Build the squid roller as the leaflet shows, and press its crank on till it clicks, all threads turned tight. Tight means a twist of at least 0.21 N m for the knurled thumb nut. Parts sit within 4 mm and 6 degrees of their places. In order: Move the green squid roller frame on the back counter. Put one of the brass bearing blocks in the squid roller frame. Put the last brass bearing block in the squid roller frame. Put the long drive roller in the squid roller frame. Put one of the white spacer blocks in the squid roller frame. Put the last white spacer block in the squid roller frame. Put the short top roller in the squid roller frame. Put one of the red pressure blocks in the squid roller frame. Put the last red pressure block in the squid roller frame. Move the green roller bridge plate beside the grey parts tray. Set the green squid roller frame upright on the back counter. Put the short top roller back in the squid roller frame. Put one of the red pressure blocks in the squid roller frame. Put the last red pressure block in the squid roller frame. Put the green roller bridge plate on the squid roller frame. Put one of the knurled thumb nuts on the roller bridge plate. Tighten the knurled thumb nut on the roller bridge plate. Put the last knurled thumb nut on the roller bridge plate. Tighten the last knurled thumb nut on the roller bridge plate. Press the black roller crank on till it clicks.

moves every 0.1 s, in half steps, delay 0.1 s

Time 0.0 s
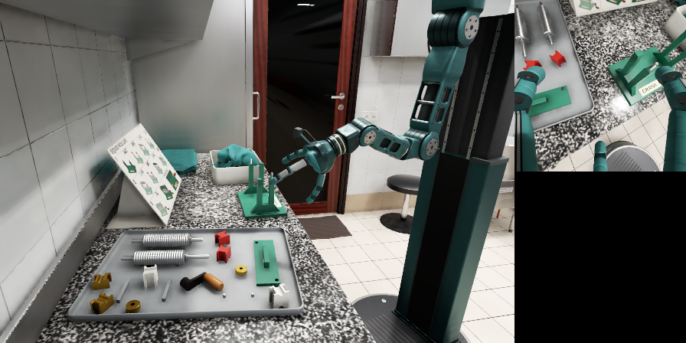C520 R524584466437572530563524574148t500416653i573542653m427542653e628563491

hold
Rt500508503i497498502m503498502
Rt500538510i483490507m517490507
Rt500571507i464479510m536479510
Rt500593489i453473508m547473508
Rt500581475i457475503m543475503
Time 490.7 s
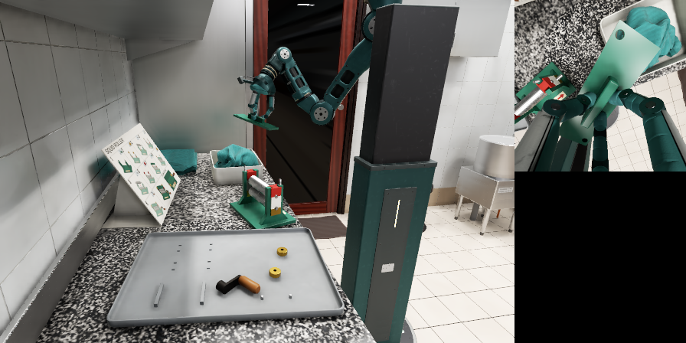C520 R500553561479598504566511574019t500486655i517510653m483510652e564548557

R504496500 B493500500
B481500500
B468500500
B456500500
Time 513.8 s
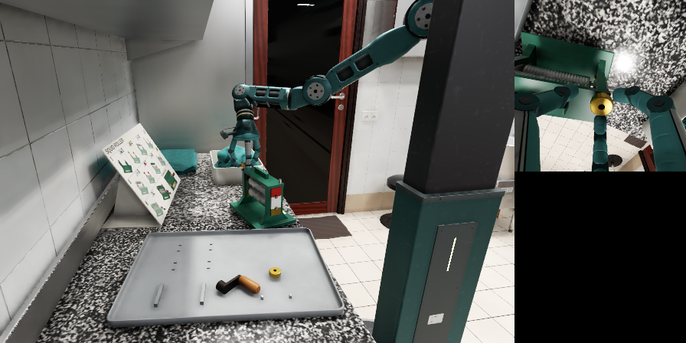C520 R490588516499600500481500598047t500459652i524514652m476514653e548522510

hold
hold
R500500500500502500500t500511503i495497490m505497489
Rt500534502i493496464m507496464
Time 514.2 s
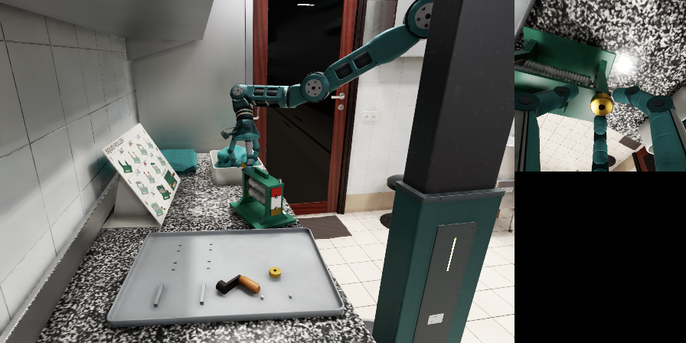C520 R490588516500600500478500597047t500460652i524514652m476514653e547521510

R500500500500504500500t500537500m505497465
R500500500500510500500i498499472m501500474
R500500504502542502500i502501491m497502492
R499500510502576502500t500511497i501501496m499501496
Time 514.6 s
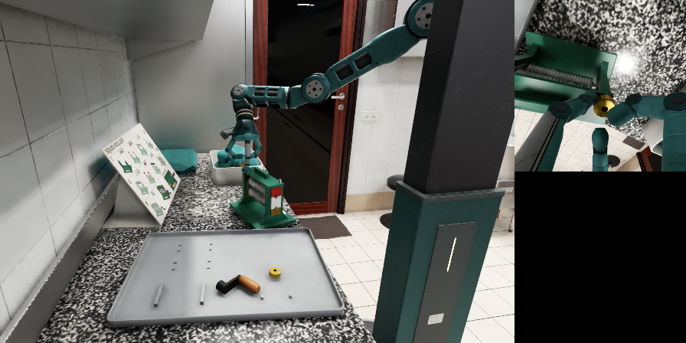C520 R490588515500600500485500599017t500487657i516509616m484509616e548522510

R499502512500594500500t500516492i501500497m499500497
R497502512500598502500t500514494i500500498
R497502512500598502500t500516492
R499500514502598502500t500517492
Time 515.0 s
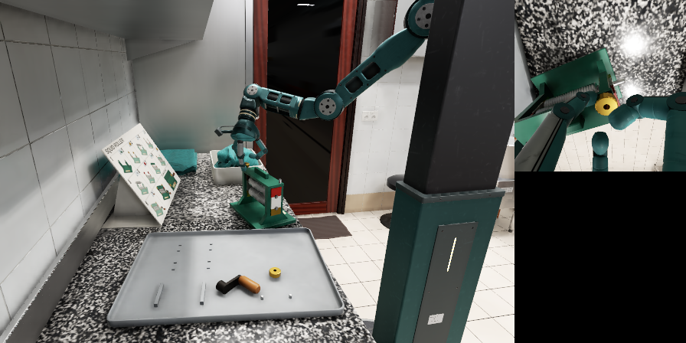C520 R489588514500600500549500587018t500487658i517510613m483510613e558535507

R503500514502596500500t500519491
R505500514502598500500t500520490
R507500516502598502500t500522489
R509500516502590502500t500523488
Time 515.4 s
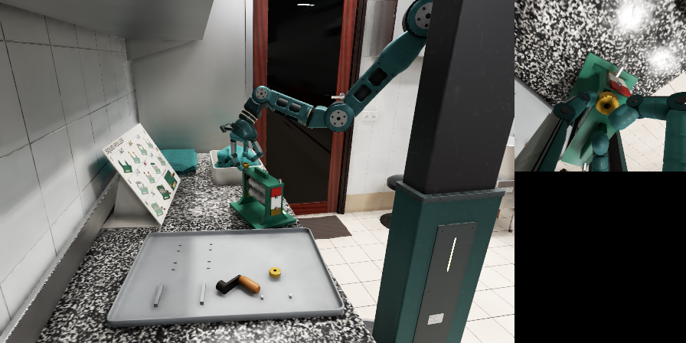C520 R488588514500600499594500534018t500488657i517510613m483510613e566543501

R513500513502558500500t500524488
R515500511t500525487
Rt500526486
R519500511502502498500t500527485
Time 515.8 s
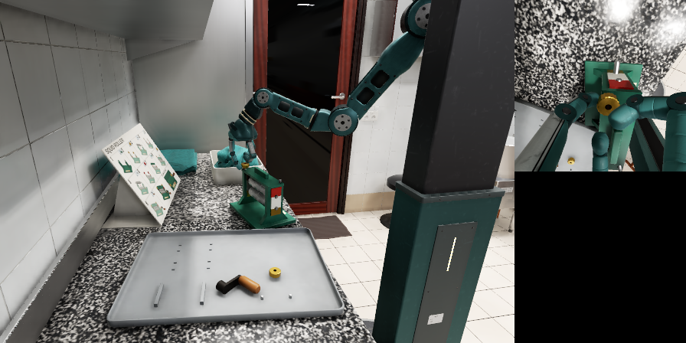C520 R487588515498600499600502501016t500490657i517510613m483510613e569545498

Rt500527484
Rt500528484
R523500511502498496500t500528483
Rt500528483
R525500511502492496500t500528483
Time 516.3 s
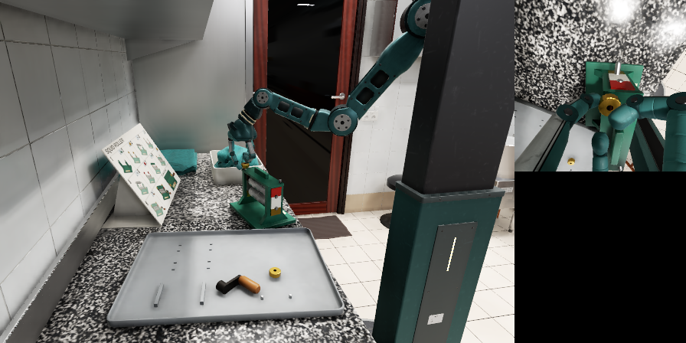C520 R486588515498600500600502502015t500492656i517510613m483510613e569545498

R525500511502460496500t500528482
R525500511502426496500t500529482
R525500513502408496500
R523500513502404498500t500529481
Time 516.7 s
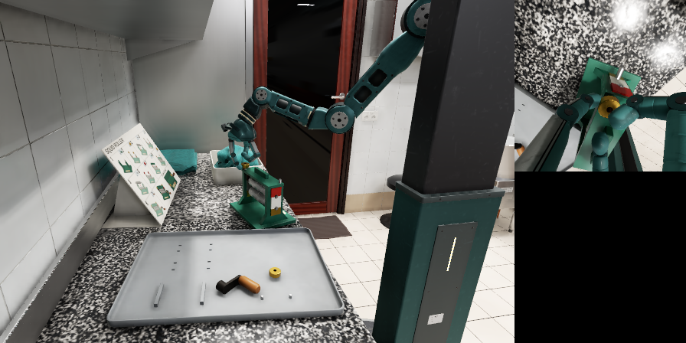C520 R487588515498600500593501538015t500493656i517510613m483510613e567544500

R523500513502404498500
R521500517502406496500t500529481
R517498519502406496500t500529480
R515498521502406498500t500529480
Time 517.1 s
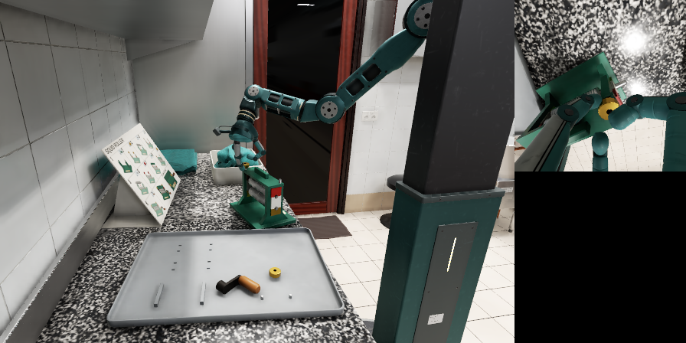C520 R488588513499600500545500589014t500494656i517510613m483510613e560537506

R511498525502406498500t500529480
R507496526502412498500t500529479
R503496526500444500500
Rt500529479
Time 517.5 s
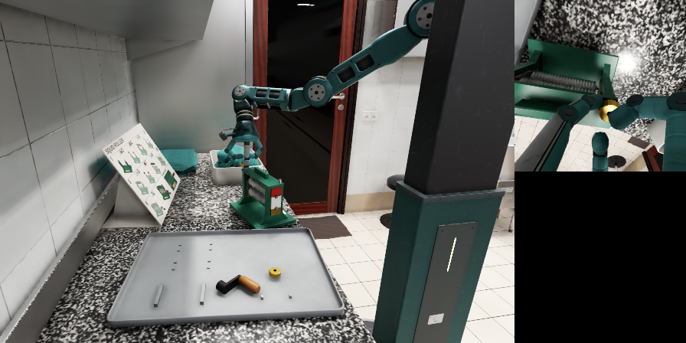C520 R490588513500600499481501598012t500496655i517510613m483510613e549524509

hold
hold
hold
R495494528504502502500t500489505i491495503m509495503
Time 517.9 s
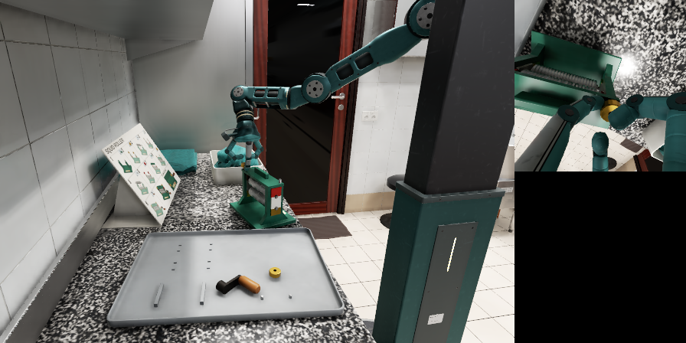C520 R490588513500600498477502597012t500497654i517510613m483510613e547522509

R493496528t500463509
Rt500482503i491495503m509495503
Rt500486501i493496503m507496503
R500506496t500496499i495497504m505497504
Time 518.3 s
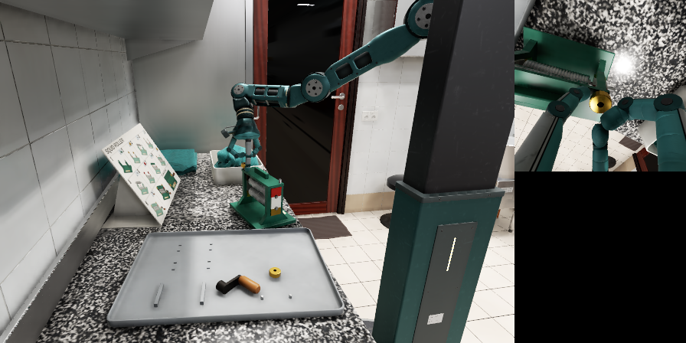C520 R490587517499600499478500598014t500474660i509505616m491505617e547521511

Rt500497500i497498505m504498505
Rt500494500i498499506m503499505
Rt500491500i499499506m502499506
Rt500490500i500500506m500500506
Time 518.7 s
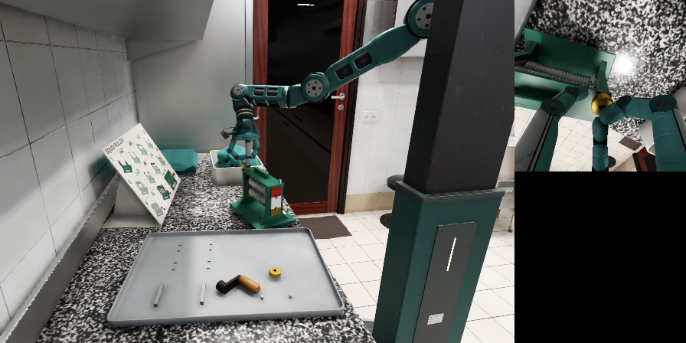C520 R489587516499600500478500598015t500472659i508504625m492505626e547521510

Rt500490500i501501507m499501506
R502502502t500491500i502501507m498501507
Rt500491499i503502507m497502507
Rt500491499i503502507m497502507
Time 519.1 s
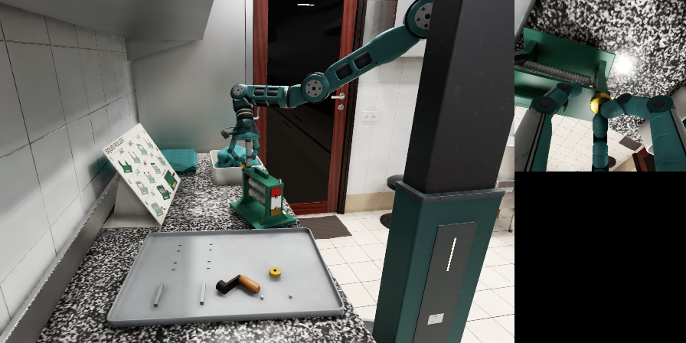C520 R490587516499600500478500598023t500462659i509505634m490506635e547521510

R500502502t500491499i504502507m496502507
R498502504t500492499i504502507m496502506
Ri505503507m495503507
Ri508505507m492504507
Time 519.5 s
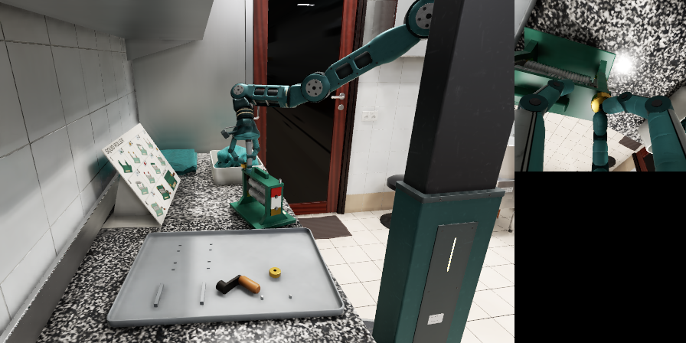C520 R490587516499600500478500597032t500451658i511506640m489506640e547521510

Ri511507508m490506508
Ri515509508m486508508
Rt500515501i510506494m491505494
R500512504500502498500t500544498i508505461m492505462
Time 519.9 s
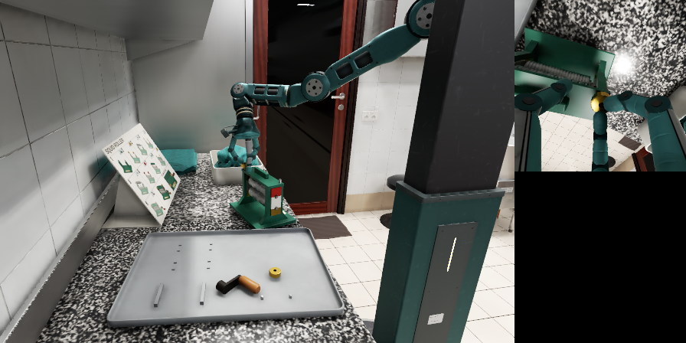C520 R489586516499600500478500597037t500450657i513508642m487507642e547521510

Rt500543497m495503464
R498502502500504500500i501501480m497502477
R500502504502510502500t500521494m499501499
R498502508502542502500t500518493
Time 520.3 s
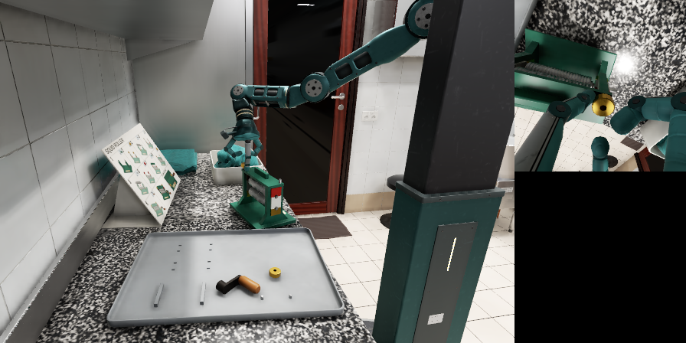C520 R490588516500600499480500598023t500484659i519511608m482511608e547521510

R497504512502576500500t500520491i499499503m501499504
R497504514502594500500t500519491
R497502514500598502500t500520490
R499502516502598502500t500521490
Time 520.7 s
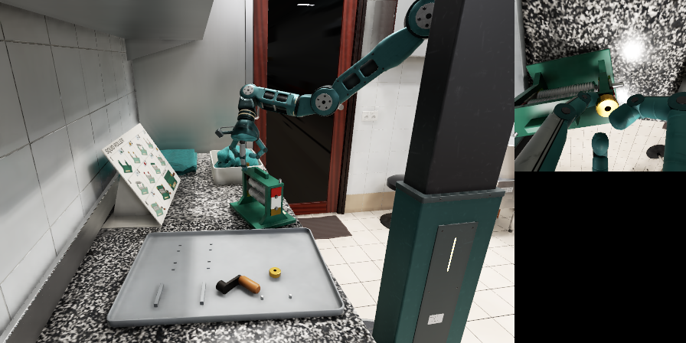C520 R490588514500600500533500594017t500490657i518510613m482510613e555531508

R501502518502598502500t500522489
R503500514500598502500t500518489
R503500514502596502500t500518489
R505500514502596500500
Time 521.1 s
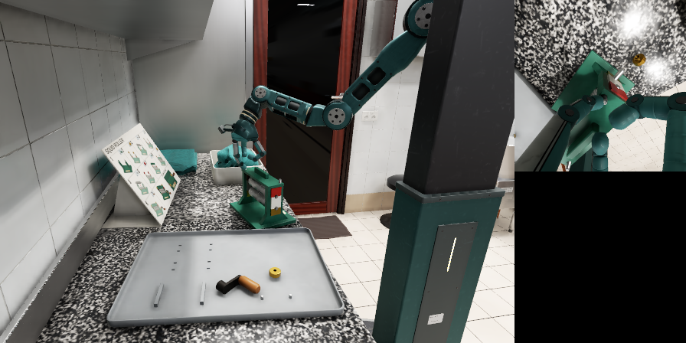C520 R489588515500600499587501550012t500497654i517510613m483510613e565541503

R507498516502590500500t500518489
R507498518502558502500
hold
hold
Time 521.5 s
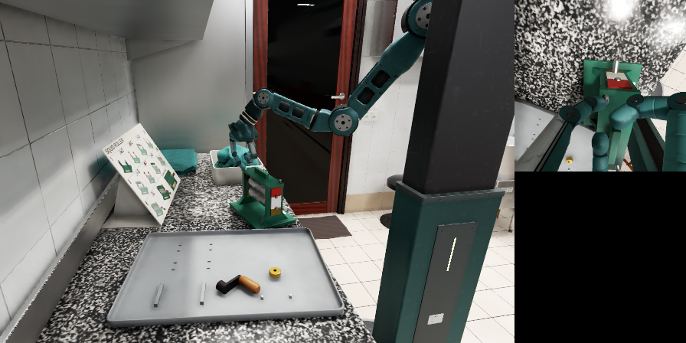C520 R488588515499600499600501501010t500500653i517510613m483510613e569545498

hold
Rt500516489
hold
hold
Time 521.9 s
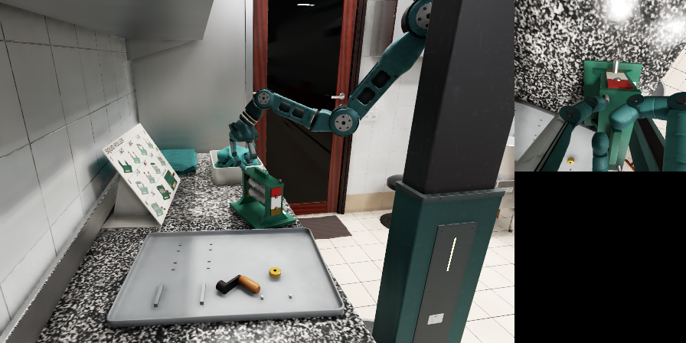C520 R488588515498600499600502500010t500500653i517510613m483510613e569545498

hold
R515498515502500498500
R515498515502498498500
R515496515502490498500
R515498517502460498500t500515490
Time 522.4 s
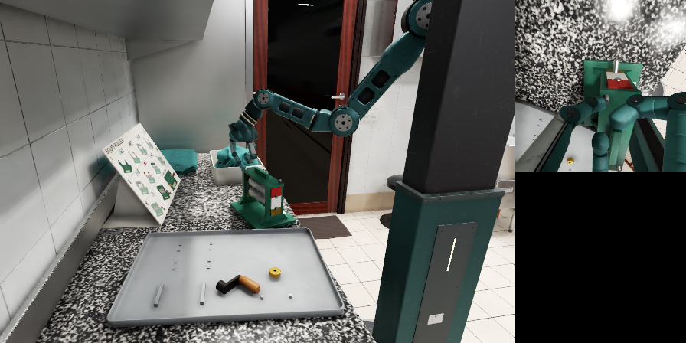C520 R488588515499600499600501501010t500500653i517510613m483510613e569545498

R513498517504426498500
R513498517504408500500
R511498519502404500500
R509496520502404500500
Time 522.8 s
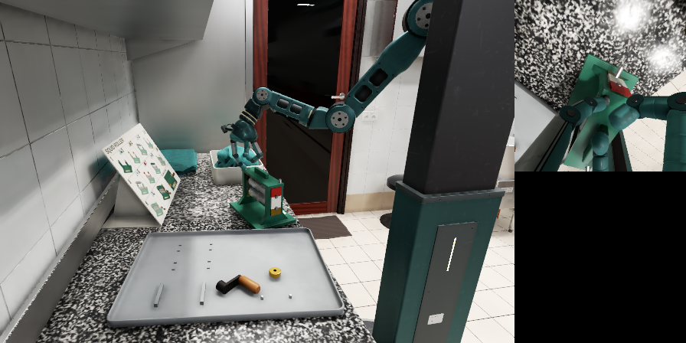C520 R488588514499600500589501546010t500500653i517510613m483510613e566543502

R507498520502406500500
R505498520500406500500
R503496520500404500500
R501496520502404500500
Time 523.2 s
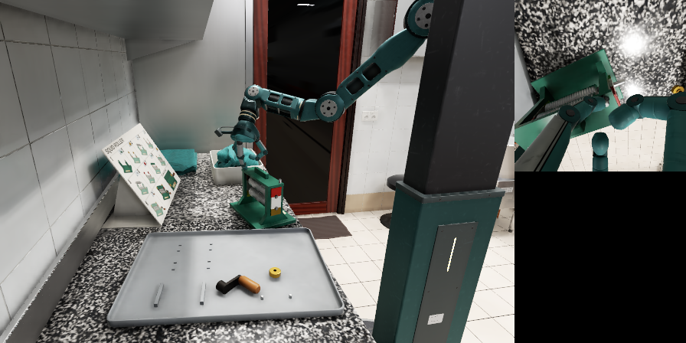C520 R489588514499600500537500593011t500499653i517510613m483510613e558534507

R499498518502412500500
R499496516500446500500t500517489
R497496516500480500500
hold
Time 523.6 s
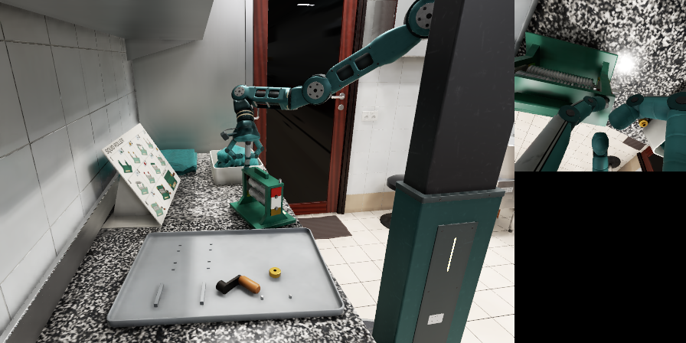C520 R490588515499600499479501598011t500499653i517510613m483510613e548522510

hold
Rt500496503i491495503m509495503
Rt500461511
Rt500469509i491495503m509495503
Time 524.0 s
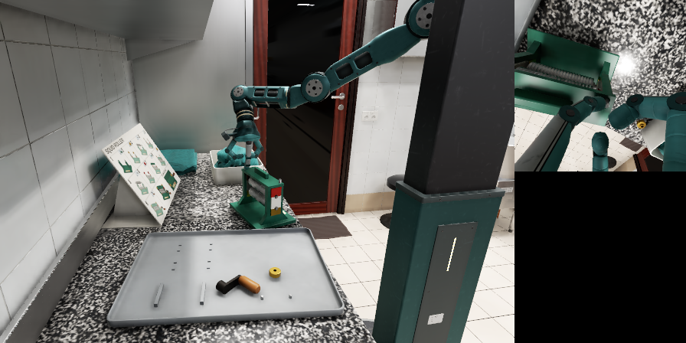C520 R490588515500600499477501597009t500498654i516509614m484509614e547521510

Rt500483502i493496503m508496503
Rt500483501i495497504m505497504
R502508494t500483500i496498505m503498505
Rt500483500i498499505m502499506
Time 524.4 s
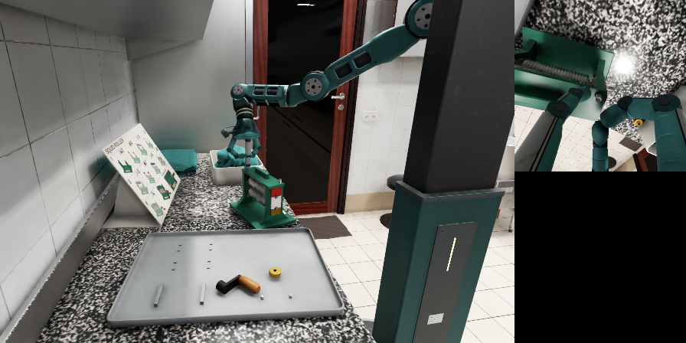C520 R489587518499600499478501598012t500476659i509505621m492505620e547520511

Rt500483499i499499506m501499506
Rt500483498i500500506m500500506
Rt500484497i501500506m499500507
R500504500t500484497i502501507m498501507
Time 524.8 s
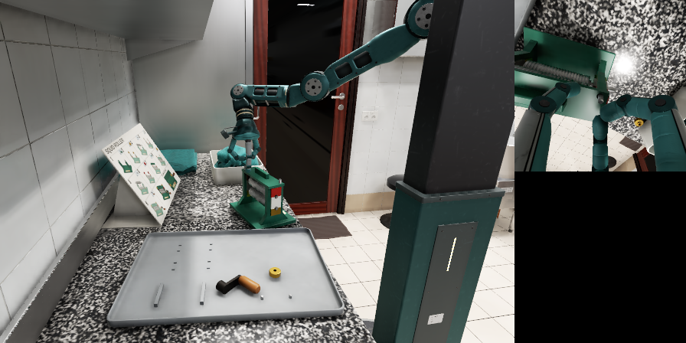C520 R490588517499600499478500598023t500458659i508505629m492504628e547520511

Rt500488497i503501507m497501507
R500498500t500495498i503502507m497502507
R500484500502508500500i504502507m496502507
R500470502502518500500i504502506m496502507
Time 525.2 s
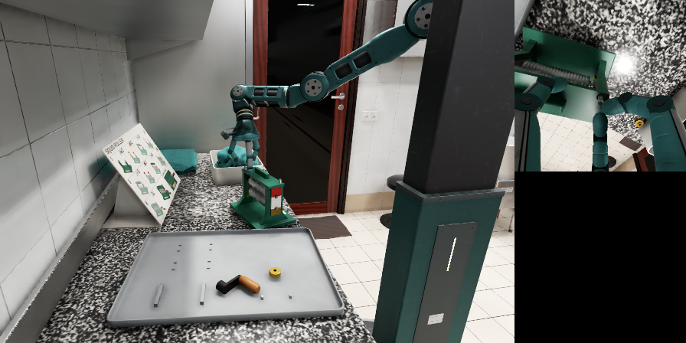C520 R490588517499600500478500598038t500442655i511506638m489506637e547520511

R500466500500528500500i505503506m495503506
R500464500500536500500i505503506m495503506
R500466500500540500500i505503506m495503506
R500466500500540500500i505503505m495503506
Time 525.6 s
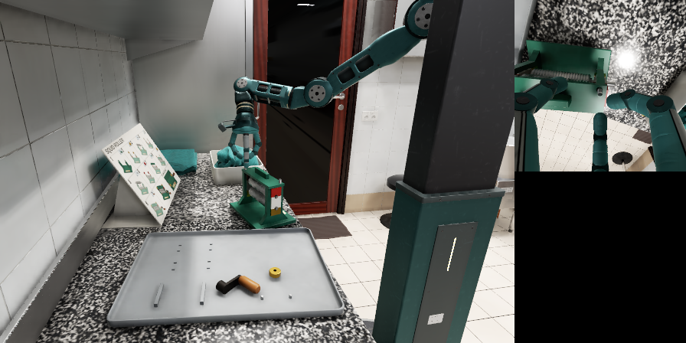C520 R489581517500600501497499600046t500444655i517510646m484509645e551526510

R502466500498538500500i505503505m494503505
R502470500498536500500
R500480500500524500500
hold
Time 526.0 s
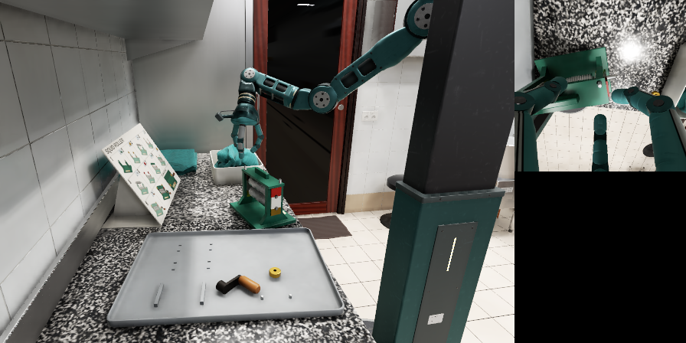C520 R490574517500600500526500597056t500444655i523513652m477513652e554530509

hold
hold
Rt500498500i503501501m497502501
Rt500491500i514508504m486508504
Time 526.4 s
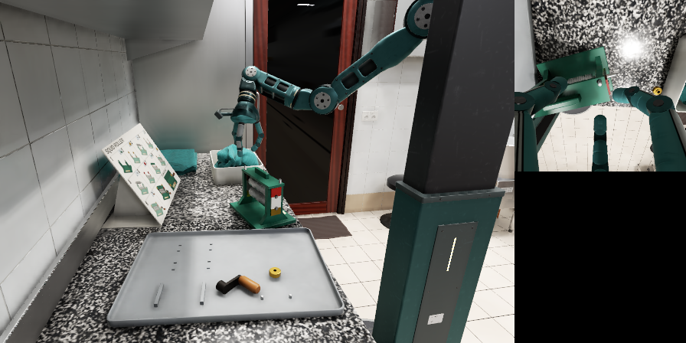C520 R490573517500600500530500595057t500443655i524514653m477514652e555530509

Rt500482500i532518504m468518505
Rt500479499i542524500m458524500
Rt500482498i537521496m463521496
Rt500488498
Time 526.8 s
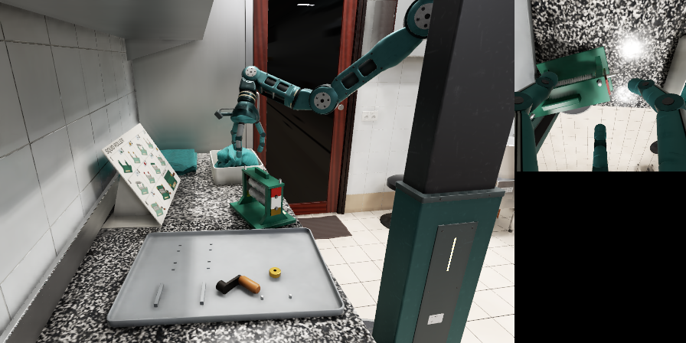C520 R490573517500600500530500596110t500427655i551529658m449529658e555530509

hold
hold
hold
Rt500501500
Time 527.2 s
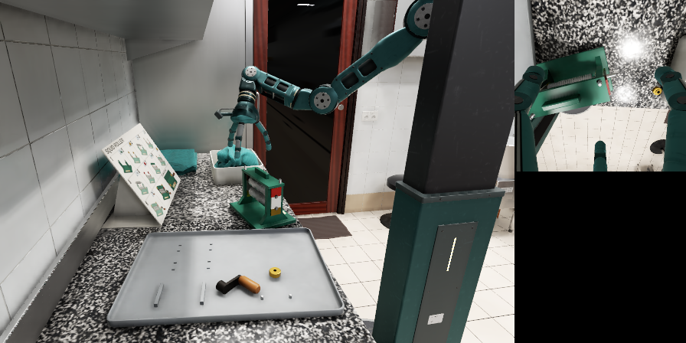C520 R490573517500600500530500596148t500415653i573542653m427542653e554530509

Rt500506500i494496501m507496501
Rt500523506i478487506m522487506
Rt500535507i476486506m524486506
Rt500535505i476486504m524486504
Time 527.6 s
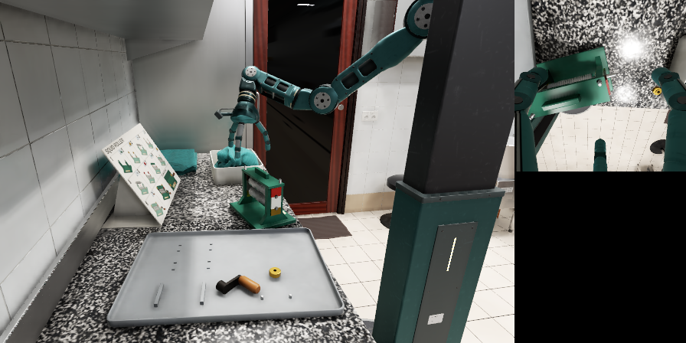C520 R490573517500600500530500596136t500423654i566538655m434538654e554530509

Rt500539498i478487500m522487500
Rt500541491i483490499m517490499
Rt500540484i487493497m513492497
Rt500537478i491495496m510494496
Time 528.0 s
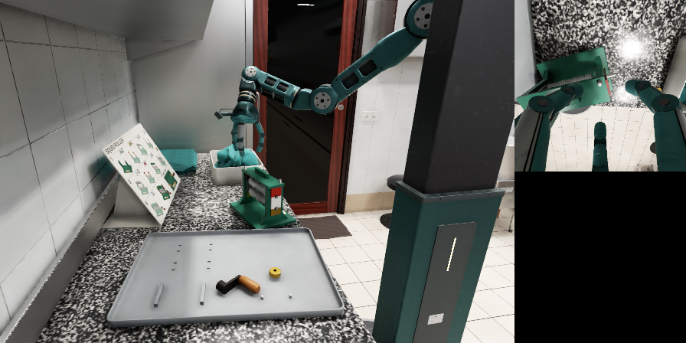C520 R490573517500600500530500596060t500472656i538522658m462522658e554530509

Rt500532473i493496496m508496496
Rt500526475i494497497m506497497
Rt500520478
Rt500514483
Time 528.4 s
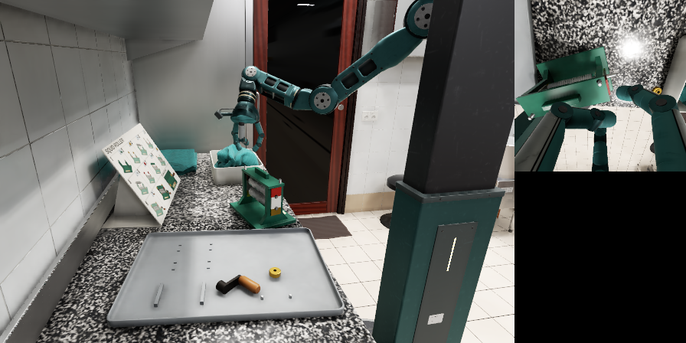C520 R490573517500600500530500596035t500513631i528516654m472516654e554530509

Rt500507486
B503500500
Rt500500495 B514500500
Rt500499496 B528500500
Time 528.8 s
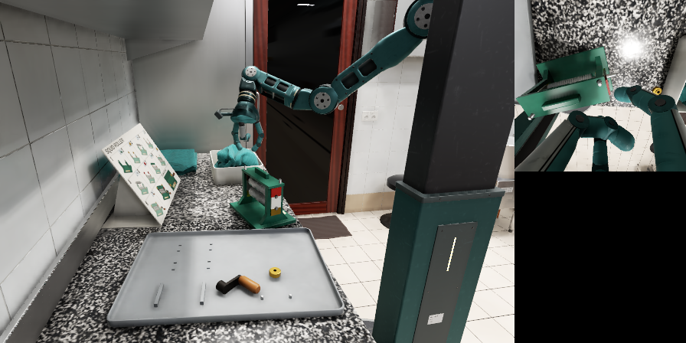C520 R490573517500600500530500596043t500530608i526515653m474515653e554530509

B541500500
B551500500
Rt500500499 B558500500
B560500500
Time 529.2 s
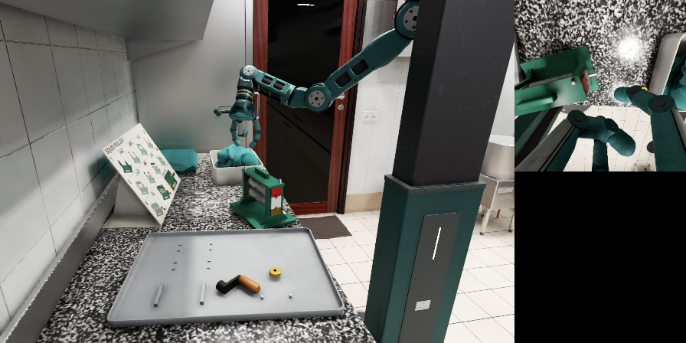C520 R487573532500600501530500596042t500529604i526515653m475515653e552530525

B558500500
Rt500500501 B553500500
Rt500500502 B544500500
B531500500
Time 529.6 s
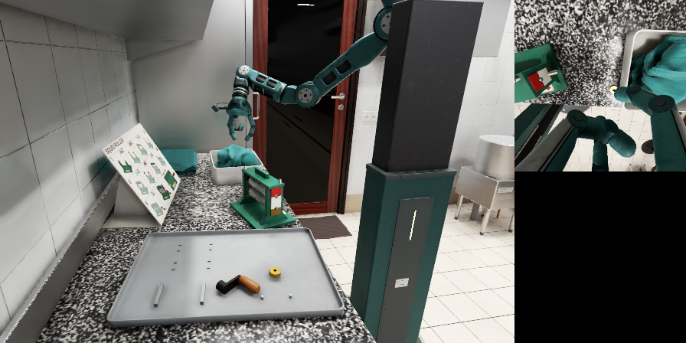C520 R482573558500600500530500596042t500529604i526515653m475515653e547530550

Rt500500502 B517500500
hold
hold
hold
